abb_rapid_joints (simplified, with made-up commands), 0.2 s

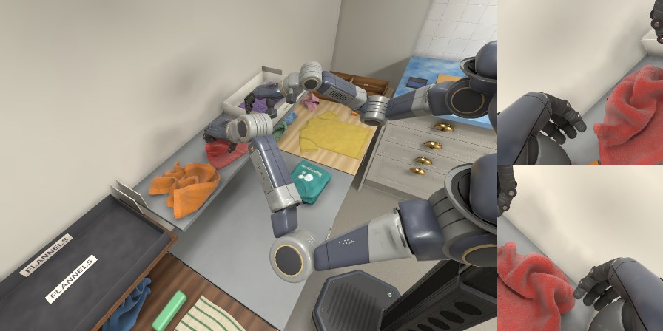R joints 24 56 -48 85 26 -64 19, 672 -105 465, 36 9 -93, 90 23 37, 43, tips 15 18 124, 21 76 125, 4 76 125, -13 76 121, -28 78 110. L joints 21 60 -49 81 28 -66 21, 678 90 466, 32 -8 -94, -91 24 -33, 47, tips 15 -16 124, 21 -78 125, 4 -78 125, -13 -78 121, -28 -81 109. Torso joints 809. Base. Camera 244 543 978, 43 -56 -71, -84 -54 -8
T_ROB_R: MoveAbsJ [23.6,56.4,-47.5,84.7,26.1,-64.4,19.5], v10, fine, tool0;
T_ROB_R: g_MoveTo 42.6;
T_ROB_R: Set_thumb [14.6,18.2,124.3];
T_ROB_R: Set_index [21.3,75.7,125.1];
T_ROB_R: Set_middle [3.8,75.8,125.2];
T_ROB_R: Set_ring [-12.6,76.0,121.4];
T_ROB_R: Set_little [-27.5,78.2,109.6];
T_ROB_L: MoveAbsJ [21.5,60.4,-49.5,80.8,28.5,-65.5,21.3], v10, fine, tool0;
T_ROB_L: g_MoveTo 46.7;
T_ROB_L: Set_thumb [14.6,-16.2,124.2];
T_ROB_L: Set_index [21.5,-77.6,124.9];
T_ROB_L: Set_middle [4.2,-78.0,125.0];
T_ROB_L: Set_ring [-12.8,-77.9,121.2];
T_ROB_L: Set_little [-27.9,-80.5,109.4];
Set_torso [809.4];
Set_base [0.0,0.0,0.0];

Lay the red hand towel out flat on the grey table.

T_ROB_R: MoveAbsJ [25.7,51.2,-48.9,88.5,22.0,-61.7,20.0], v150, fine, tool0;
T_ROB_R: g_MoveTo 44.6;
T_ROB_R: Set_thumb [14.6,16.9,124.3];
T_ROB_R: Set_index [21.3,76.5,125.1];
T_ROB_R: Set_middle [3.8,76.5,125.1];
T_ROB_R: Set_ring [-12.5,76.8,121.4];
T_ROB_R: Set_little [-27.5,78.6,109.5];
T_ROB_L: MoveAbsJ [22.1,58.3,-50.0,81.1,27.4,-64.2,21.0], v80, fine, tool0;
T_ROB_L: g_MoveTo 53.4;
T_ROB_L: Set_thumb [14.7,-12.2,124.2];
T_ROB_L: Set_index [21.4,-80.0,124.9];
T_ROB_L: Set_middle [4.3,-80.4,125.0];
T_ROB_L: Set_ring [-12.8,-81.9,121.2];
T_ROB_L: Set_little [-27.9,-83.2,109.4];
Set_base [0.0,-0.2,0.0];
